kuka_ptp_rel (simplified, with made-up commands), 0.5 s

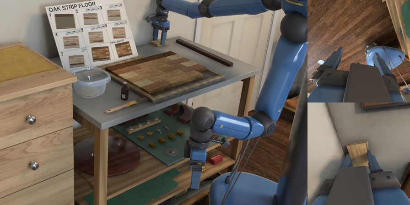R joints 43 64 25 0 -87 90, 570 -666 824, 2 -2 -100, -74 67 -3, 50. L joints 39 7 108 0 -115 -39, 381 457 739, 0 0 -100, 0 -100 0, 94. Torso joints 552. Base. Camera 500 1690 1626, 3 -89 -45, -100 -7 7

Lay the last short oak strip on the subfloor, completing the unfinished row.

R: PTP_REL {A1 -0.01, A2 -0.29, A3 0.29, A4 0.01, A5 0.06, A6 0.00}
R: GRIP(40.2)
L: PTP_REL {A1 0.08, A2 -0.16, A3 -0.28, A4 0.05, A5 0.46, A6 -0.06}
SET_torso({t1 18.3})
